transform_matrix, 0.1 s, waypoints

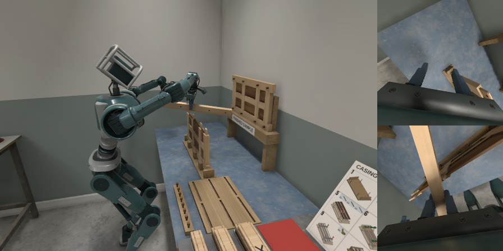R 479 67 341, 0 29 -96, -41 -87 -27, 22. L 407 401 294, 40 10 -91, 66 -72 21, 59. Base. Camera 175 -1278 692, 19 92 -33, 98 -22 -3
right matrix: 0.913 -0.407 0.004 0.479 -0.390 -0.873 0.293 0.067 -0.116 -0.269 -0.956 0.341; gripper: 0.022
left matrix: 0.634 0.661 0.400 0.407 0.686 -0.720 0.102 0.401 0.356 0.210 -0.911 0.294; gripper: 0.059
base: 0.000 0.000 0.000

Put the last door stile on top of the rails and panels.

right matrix: 0.762 -0.648 0.005 0.480 -0.632 -0.741 0.227 0.051 -0.143 -0.176 -0.974 0.345; gripper: 0.000
left matrix: 0.636 0.659 0.402 0.408 0.685 -0.722 0.098 0.402 0.355 0.213 -0.910 0.294
